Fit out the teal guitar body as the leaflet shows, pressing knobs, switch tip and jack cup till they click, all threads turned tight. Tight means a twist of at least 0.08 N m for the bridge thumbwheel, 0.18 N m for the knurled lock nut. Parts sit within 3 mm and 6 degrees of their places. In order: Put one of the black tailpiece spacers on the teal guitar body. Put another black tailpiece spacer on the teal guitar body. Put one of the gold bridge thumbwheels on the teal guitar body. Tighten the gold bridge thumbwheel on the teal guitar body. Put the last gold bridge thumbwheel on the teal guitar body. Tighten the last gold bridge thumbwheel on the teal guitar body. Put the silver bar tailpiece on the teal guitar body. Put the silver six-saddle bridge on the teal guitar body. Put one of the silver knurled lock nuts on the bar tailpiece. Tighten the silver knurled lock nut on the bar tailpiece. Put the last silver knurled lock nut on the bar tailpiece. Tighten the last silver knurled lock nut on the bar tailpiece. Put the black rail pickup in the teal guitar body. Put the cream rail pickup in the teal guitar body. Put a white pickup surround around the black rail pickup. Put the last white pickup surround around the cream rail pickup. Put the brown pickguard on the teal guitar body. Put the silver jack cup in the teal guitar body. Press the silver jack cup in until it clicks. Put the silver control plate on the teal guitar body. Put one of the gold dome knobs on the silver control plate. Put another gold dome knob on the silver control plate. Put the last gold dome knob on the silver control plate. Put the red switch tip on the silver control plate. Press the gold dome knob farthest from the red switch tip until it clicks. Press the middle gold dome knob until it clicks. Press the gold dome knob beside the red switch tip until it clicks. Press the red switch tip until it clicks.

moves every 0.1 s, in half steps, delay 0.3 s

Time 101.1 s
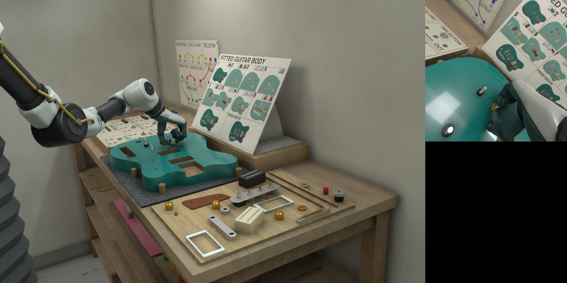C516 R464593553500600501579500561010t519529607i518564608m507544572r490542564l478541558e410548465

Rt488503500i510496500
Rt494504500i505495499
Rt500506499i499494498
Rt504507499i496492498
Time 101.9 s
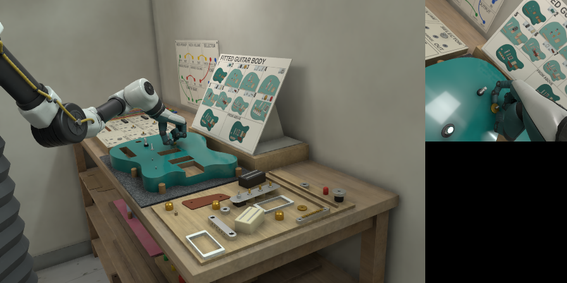C516 R464593553500600501579499561001t507535607i528558607m507544572r490542564l478541558e410548465

Rt507502498i495498498
Rt508503498i495497498
Rt507503498i494497498
Rt506503497
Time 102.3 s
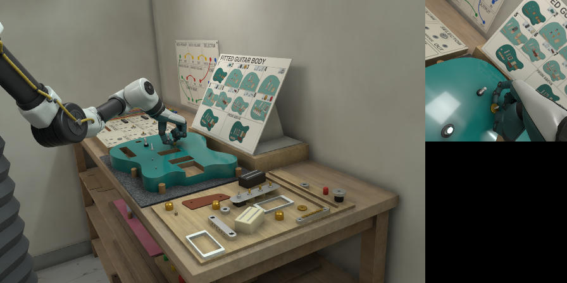C516 R464593553500600501579499561004t510533607i525560608m507544572r490542564l478541558e410548465

Rt506504497
Rt504498499i498500499
Rt503498499i498503500
Rt503497499i499505500
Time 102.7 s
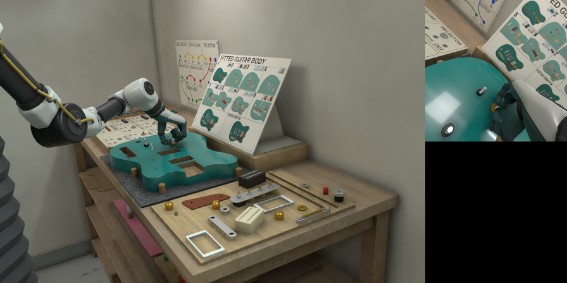C516 R464593553500600501579499561006t515532608i519562608m507544572r490542564l478541558e410548465

Rt499497500i500504500
Rt494498500i506501500
Rt488501500i510498500
Rt487503500i512496500
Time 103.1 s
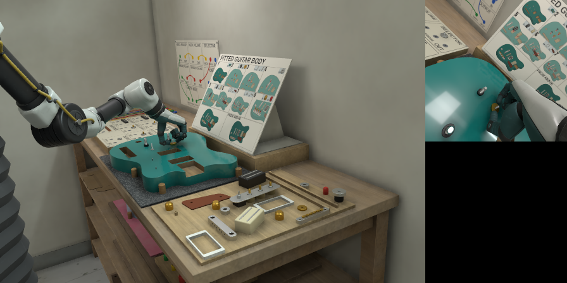C516 R464593553500600501579500561012t519528606i518566608m507544572r490542564l478541558e410548465

Rt491504500i507495499
Rt498505500i501494499
Rt503507499i497493498
Rt505507499i496493499
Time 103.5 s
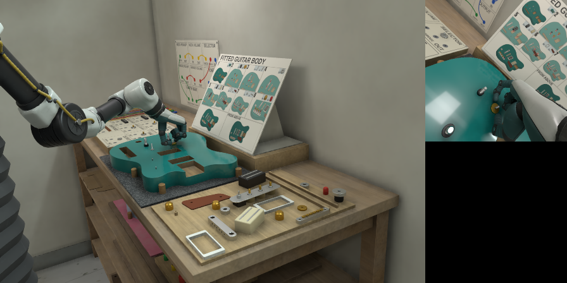C516 R464593553500600501579500561009t507530607i529564608m507544572r490542564l478541558e410548465

Rt505504499
Rt505503499i497497499
Rt506502498i496497498
Rt506502498i495498498
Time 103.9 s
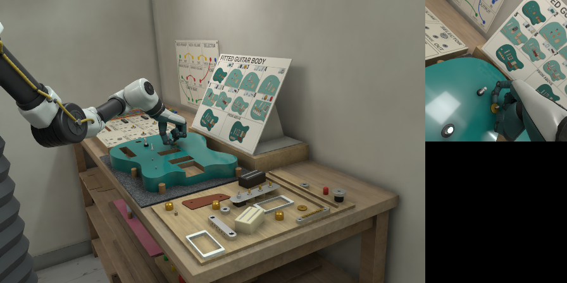C516 R464593553500600501579499561001t507535607i528558608m507544572r490542564l478541558e410548465

Rt507503498i494498498
Rt508503498i495497498
Rt508503497i495496497
Rt507503497
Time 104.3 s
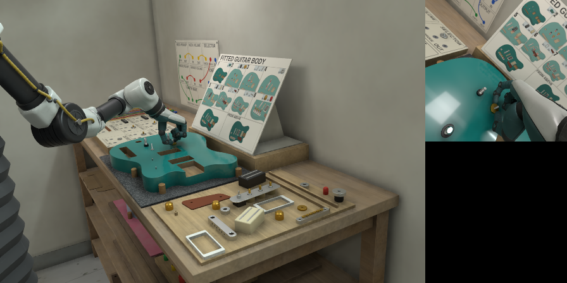C516 R464593553500600501579499561004t510533608i525561608m507544572r490542564l478541558e410548465

hold
Rt502498499i499501500
Rt502497499i499504500
Rt501497500
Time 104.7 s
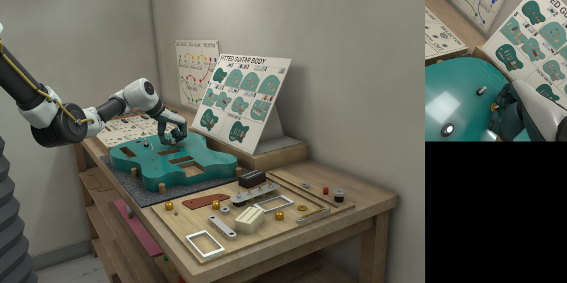C516 R465593553500600501579500561007t517531607i518563608m507544572r490542564l478541558e410548465

Rt496498500i503503500
Rt490500500i509500500
Rt487502500i512497500
Rt489503500i509495500
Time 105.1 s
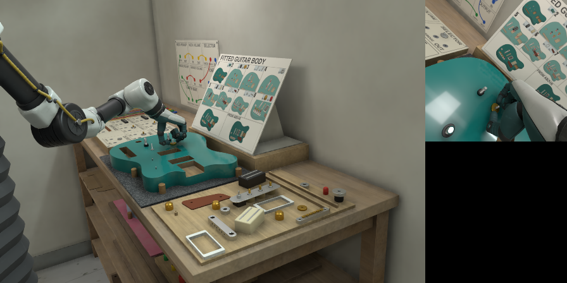C516 R464593553500600501579500561012t518528607i518566608m507544572r490542564l478541558e410548465

Rt495504500i503494499
Rt501506499i498493498
Rt505508499i496493498
Rt506505499
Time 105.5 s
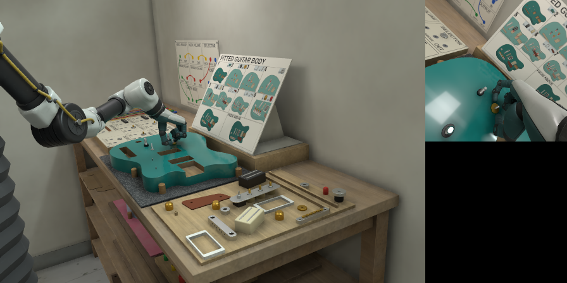C516 R464593553500600501579500561008t505530607i530563608m507544572r490542564l478541558e410548465

Ri497496499
Rt505503498i496496498
Rt506503498i496497498
Rt507503498i495497498
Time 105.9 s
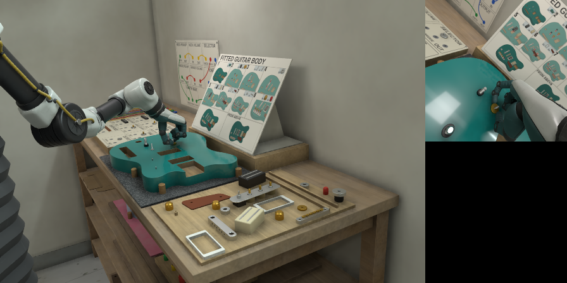C516 R464593553500600501579499561002t507534607i528559608m507544572r490542564l478541558e410548465

Rt508503498i495497498
Rt508503497i495496497
Rt507504497i496495497
Rt505504497
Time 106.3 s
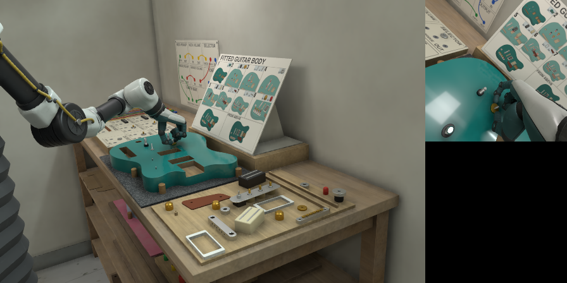C516 R464592553500600501579499561005t511533608i524562609m507544572r490542564l478541558e410548465

Rt502498499i498500499
Rt501497500i499503500
Rt501497500i499505500
R496496498t498497500i501504500
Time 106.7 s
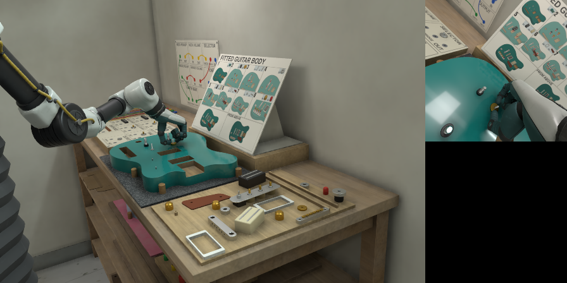C516 R465593553500600501579500561007t519531607i519562608m507544572r490542564l478541558e410548465

Rt492499500i506501500
Rt488501500i511498500
Rt487503500i511496500
Rt493504500i506495500
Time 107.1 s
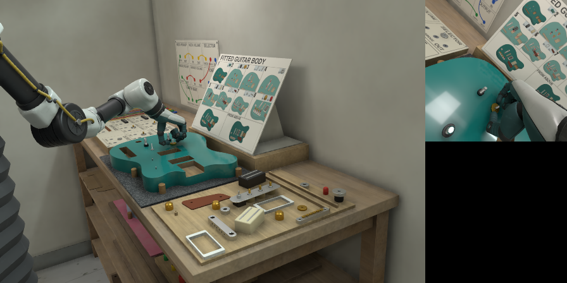C516 R464593553500600501579500561012t518528607i518566608m507544572r490542564l478541558e410548465

Rt499506499i500494499
Rt504507499i497493498
Rt505507499i496493498
Rt505504500i497496499
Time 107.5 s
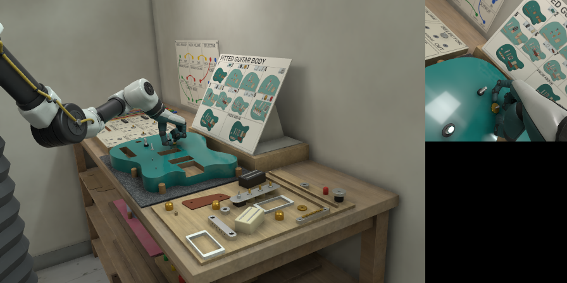C516 R464593553500600501579500561007t505531607i530562608m507544572r490542564l478541558e410548465

Rt505503499i496496498
Rt506502498i496497497
Rt507502498i495497497
Rt507503498i494497498
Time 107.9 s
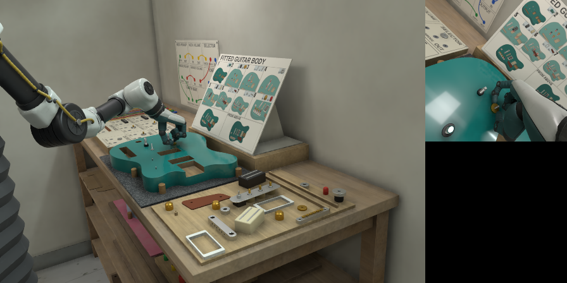C516 R464593553500600501579499561002t508535607i528559608m507544572r490542564l478541558e410548465

Rt507503498i494496498
Rt506503497i495495497
Rt505503498
Ri499495498
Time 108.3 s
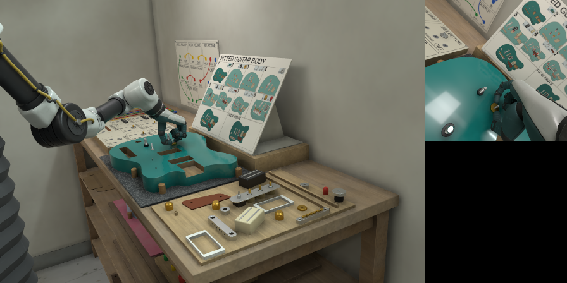C516 R464593553500600501579500561005t515533607i521562608m507544572r490542564l478541558e410548465

Rt503498499i500502499
Rt503496499i500505499
Rt501497500
Rt495498500i504503500
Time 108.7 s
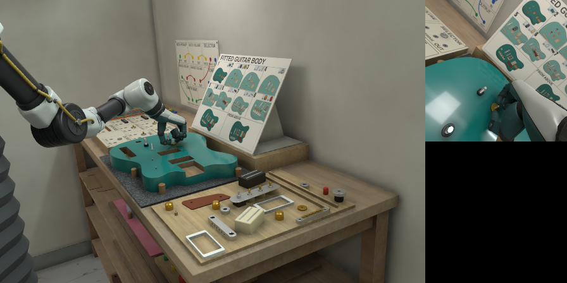C516 R464593553500600501579500561007t518531607i518562608m507544572r490542564l478541558e410548465

Rt489501500i509499500
Rt486502500i512496500
Rt490503500i508495500
Rt497505500i503494500
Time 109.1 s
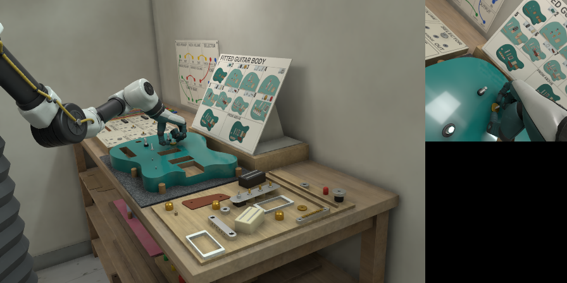C516 R464593553500600501579500561012t517528607i520567607m507544572r490542564l478541558e410548465

Rt502507499i497493499
Rt505508499i496492498
Rt505504499
Ri497496498
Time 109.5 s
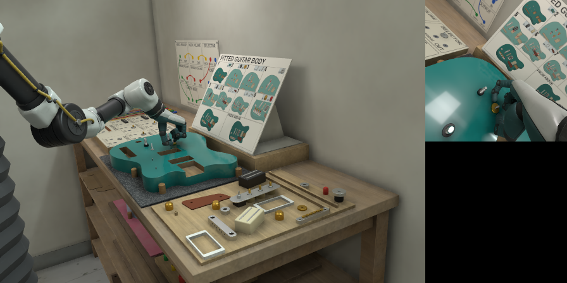C516 R464593553500600501579500561005t506532607i530561607m507544572r490542564l478541558e410548465

Rt505502499i495497498
Rt506502499i495498498
Rt507502499i495498498
Rt508502498i495497497
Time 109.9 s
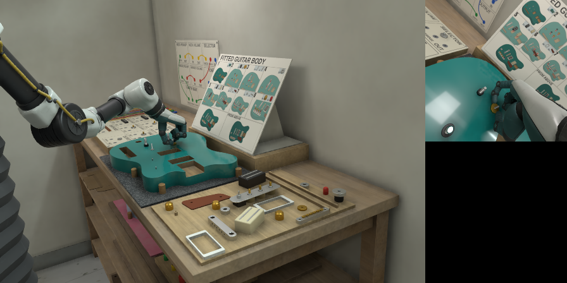C516 R464593553500600501579499561002t508534607i528559608m507544572r490542564l478541558e410548465

Rt507503497i494496497
Rt507503497
Ri498494498
Rt503498499i500500499
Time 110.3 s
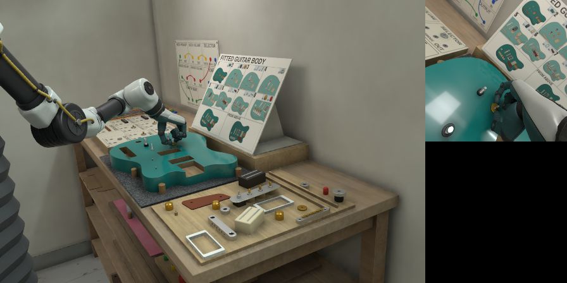C516 R464593553500600501579500561005t514533608i522562608m507544572r490542564l478541558e410548465

Rt502497500i500503500
Rt501497500i499504500
Rt497498500i502504500
Rt491499500i507501500
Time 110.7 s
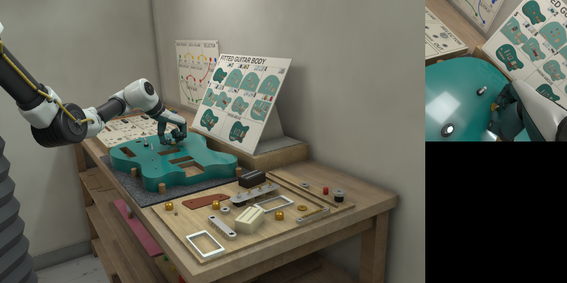C516 R464593553500600501579499561008t519531607i518563608m507544572r490542564l478541558e410548465

Rt487501500i512497500
Rt488503500i511495500
Rt494504500i505494500
Rt500506499i499493499
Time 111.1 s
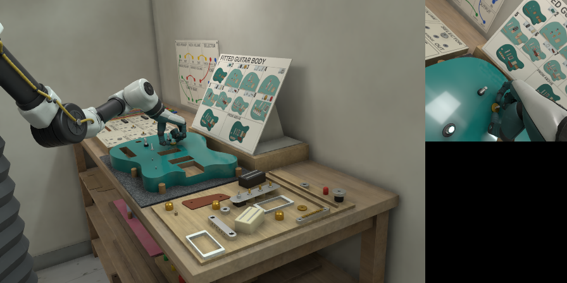C516 R464593553500600501579500561012t514528607i522567608m507544572r490542564l478541558e410548465

Rt504508499i495493498
Rt506506499i496494498
Ri497496498
Rt505503499i496496498
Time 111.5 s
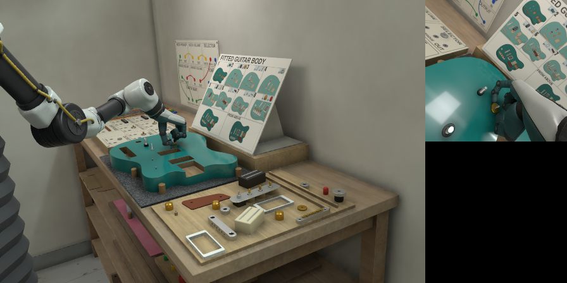C516 R464593553500600501579499561002t507534606i529559608m507544572r490542564l478541558e410548465

Rt505502498i495497497
Rt507502498i495497497
Rt507503498i495497497
Rt508503497i495496497
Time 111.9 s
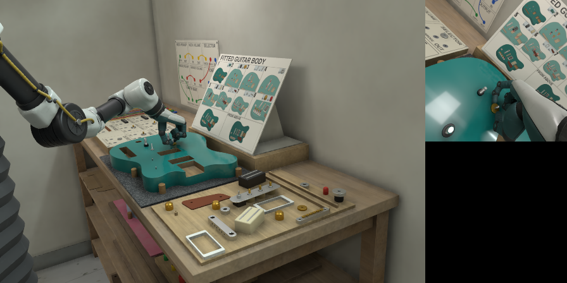C516 R464593553500600501579499561003t509534607i527560609m507544572r490542564l478541558e410548465

Rt507503497i495495497
Rt505504497
Rt502498500i498499500
Rt501497500i499502500
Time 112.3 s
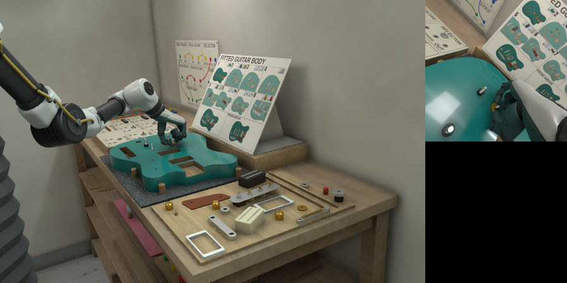C516 R464593553500600500579500561006t516532607i520563609m507544572r490542564l478541558e410548465

Rt501496500i499505500
Rt499497500i501504500
Rt494499500i506502500
Rt488501500i510498500
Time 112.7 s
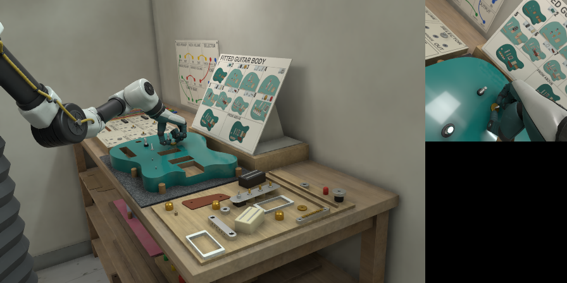C516 R464593553500600501579500561009t519530607i518563608m507544572r490542564l478541558e410548465

Rt487503500i512496499
Rt491504500i507495499
Rt498505500i501494499
Rt503507499i496493499
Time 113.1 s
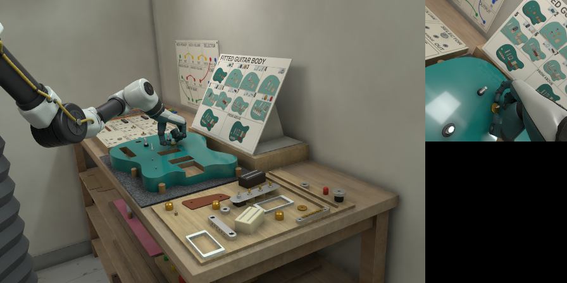C516 R464593553500600501579500561010t508529607i527565608m507544572r490542564l478541558e410548465

Rt505507498i496493498
Rt505504499i497496499
Ri497496498
Rt506503498i496497498
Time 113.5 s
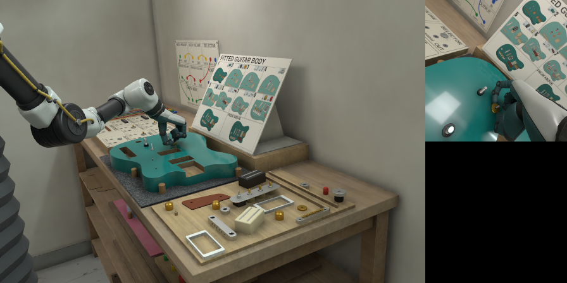C516 R464593553500600501579499561002t507535607i528559608m507544572r490542564l478541558e410548465

Rt506502498i495497498
Rt507502498i494497498
Rt507503498i494496498
Rt507503497i495496497
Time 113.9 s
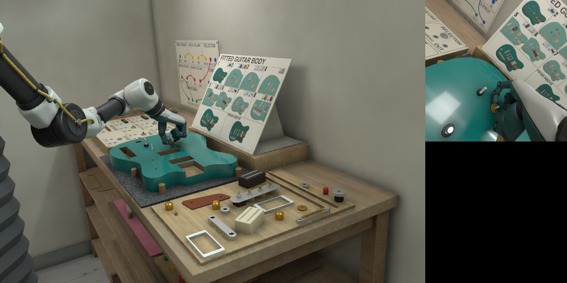C516 R464593553500600501579499561003t509533607i526560608m507544572r490542564l478541558e410548465

Rt506503497
hold
R498496499t503498500i499501500
Rt502496500i499504500
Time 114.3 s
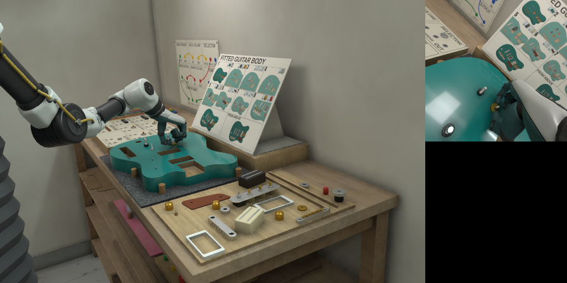C516 R464593553500600501579500561006t516532607i519562608m507544572r490542564l478541558e410548465

hold
Rt496498500i503503500
Rt491500500i509500500
Rt487502500i512497500
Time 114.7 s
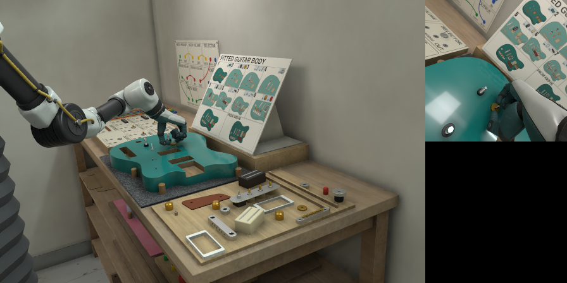C516 R464593553500600501579500561010t519529607i517565608m507544572r490542564l478541558e410548465

Rt489503500i509495500
Rt495504500i504494499
Rt501506499i498493498
Rt505508499i496493498
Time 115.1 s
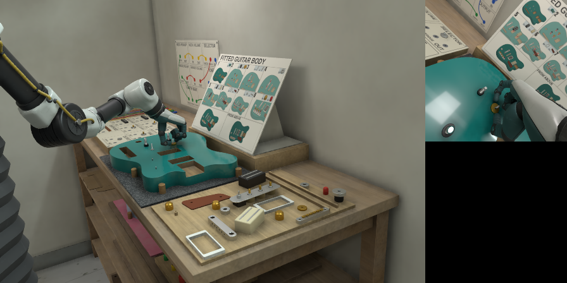C516 R464593553500600501579500561009t507530607i529564608m507544572r490542564l478541558e410548465

Rt505505499
Rt505503499i497497499
Ri496497498
Rt506502499i495497498
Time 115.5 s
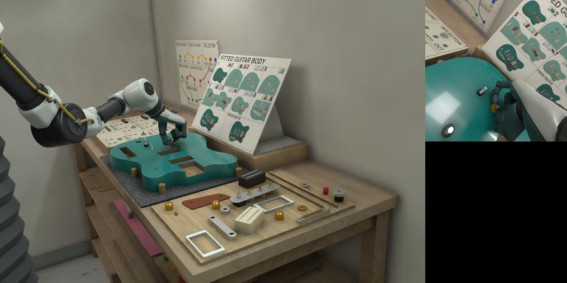C516 R464593553500600501579499561001t507535607i528558607m507544572r490542564l478541558e410548465

Rt508502499i495497498
Rt509502498i494497497
Rt510502498i495496497
Rt510503498i496495497
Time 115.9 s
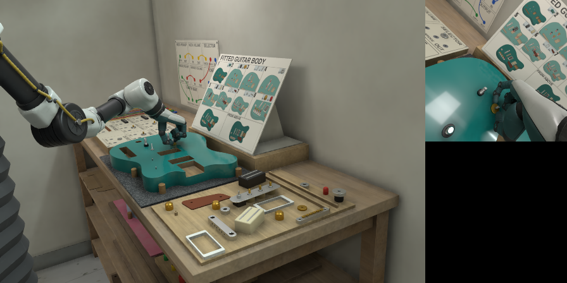C516 R464593553500600501579499562003t508534607i525560608m507544572r490542564l478541558e410548465

hold
Rt505503498i499495498
Rt505500499i500499499
Rt505497499i499504499
